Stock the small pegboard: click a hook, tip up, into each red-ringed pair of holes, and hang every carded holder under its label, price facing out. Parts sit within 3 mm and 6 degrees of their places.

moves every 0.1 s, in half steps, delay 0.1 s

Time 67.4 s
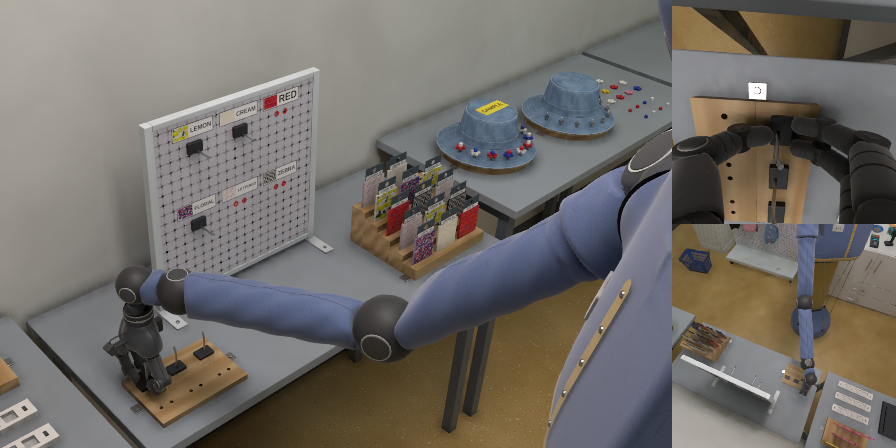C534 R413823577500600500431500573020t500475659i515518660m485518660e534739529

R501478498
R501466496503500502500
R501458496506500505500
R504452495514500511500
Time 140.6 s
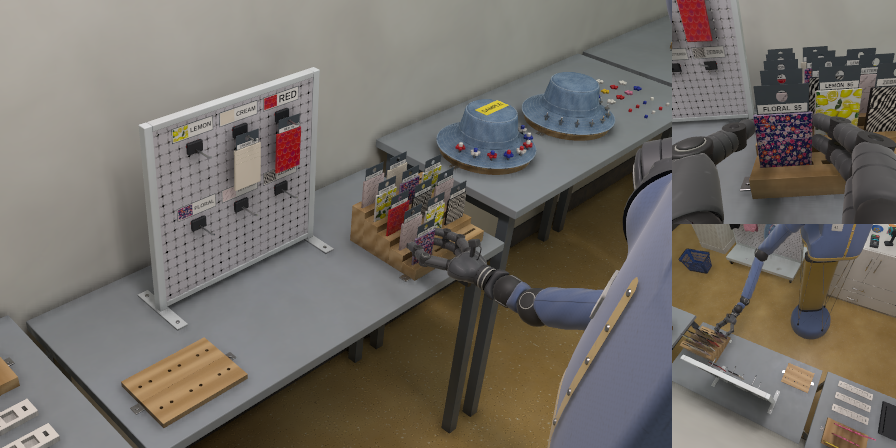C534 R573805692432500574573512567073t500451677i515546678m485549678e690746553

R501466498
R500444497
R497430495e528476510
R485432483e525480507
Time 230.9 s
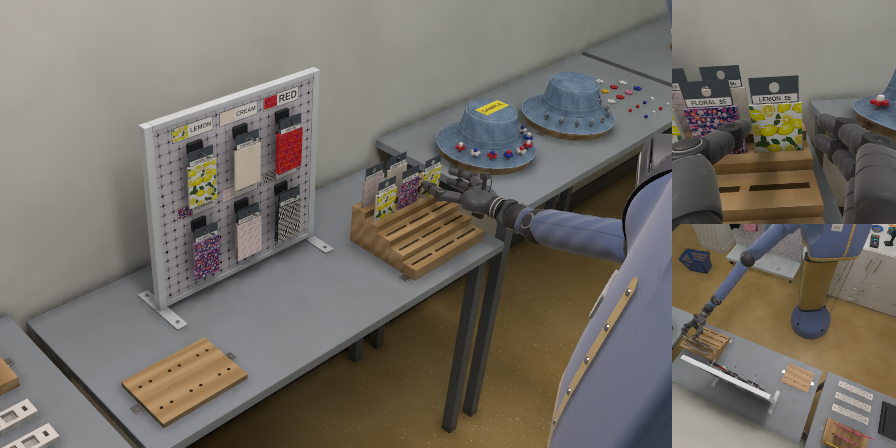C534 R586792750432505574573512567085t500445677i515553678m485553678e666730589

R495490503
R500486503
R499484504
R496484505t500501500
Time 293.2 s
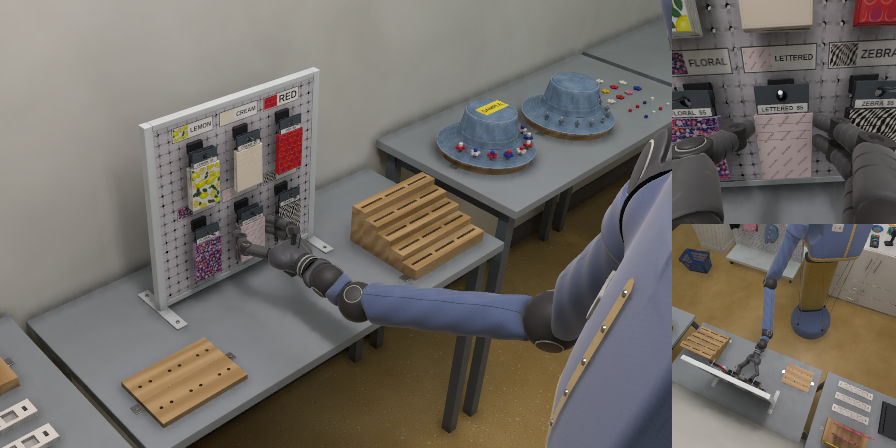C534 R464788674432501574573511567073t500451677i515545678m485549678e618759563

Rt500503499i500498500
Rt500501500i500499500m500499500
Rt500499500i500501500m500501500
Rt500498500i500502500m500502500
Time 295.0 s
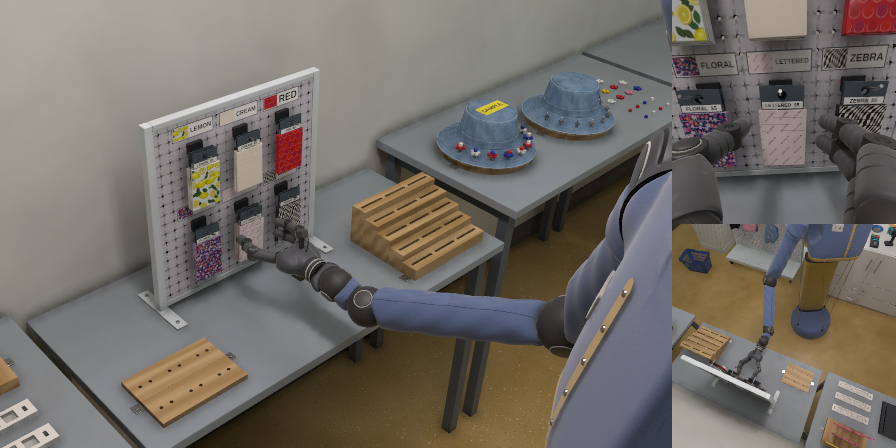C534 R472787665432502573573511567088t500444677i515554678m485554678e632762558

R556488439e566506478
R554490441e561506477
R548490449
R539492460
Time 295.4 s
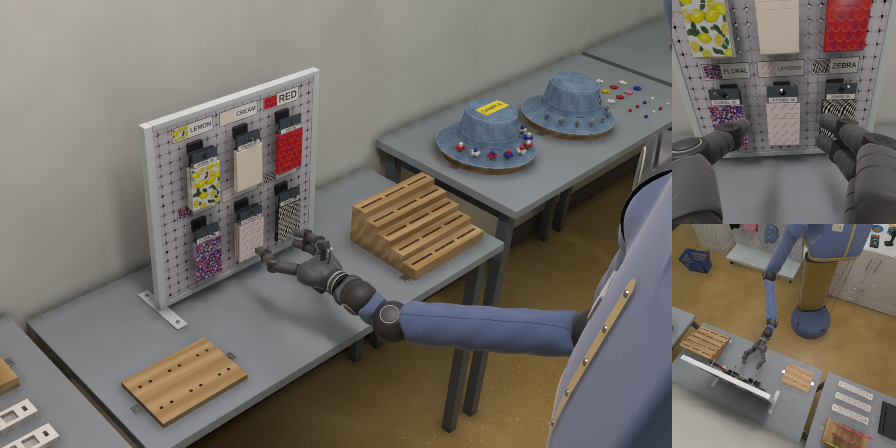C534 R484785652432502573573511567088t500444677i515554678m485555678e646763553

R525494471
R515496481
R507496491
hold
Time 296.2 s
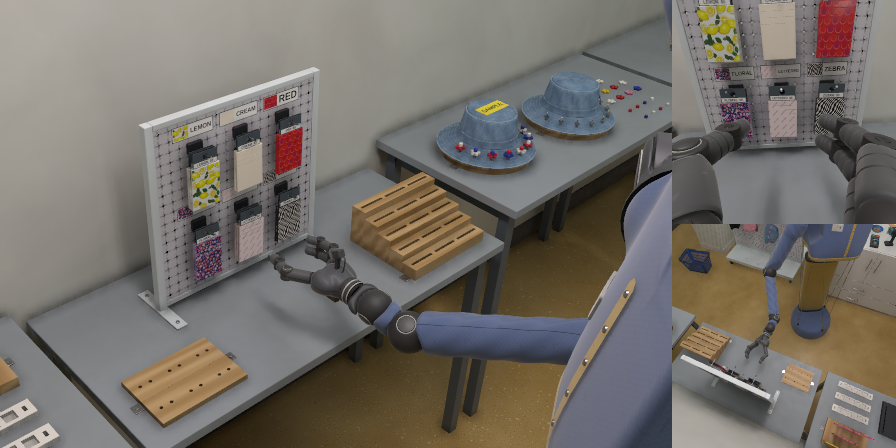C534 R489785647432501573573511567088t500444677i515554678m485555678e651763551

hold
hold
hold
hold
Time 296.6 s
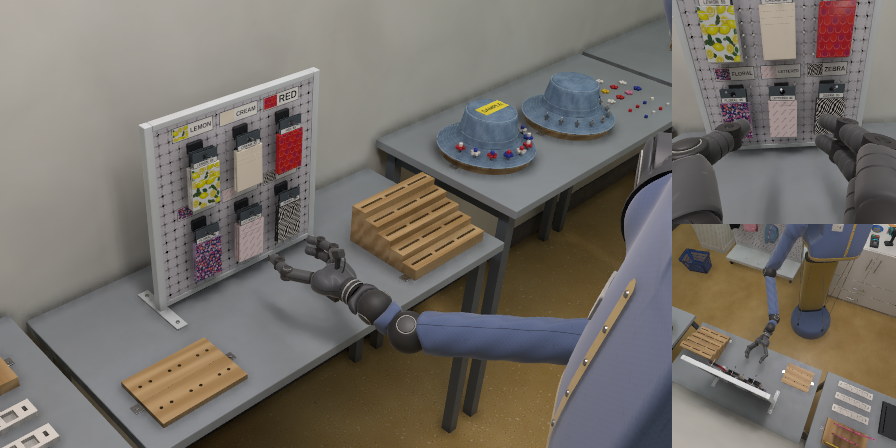C534 R489785647432501573573511567088t500444677i515554678m485555678e651763551

done
